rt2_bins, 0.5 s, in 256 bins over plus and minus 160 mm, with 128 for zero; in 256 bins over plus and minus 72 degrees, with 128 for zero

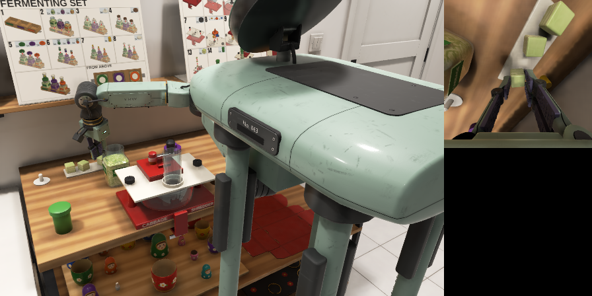R 789 242 47, 22 -12 -97, 86 50 14, 27. Base. Camera -376 470 632, 76 -48 -44, -52 -85 3

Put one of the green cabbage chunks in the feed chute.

0 107 115 170 127 127 145 254 128 128 128
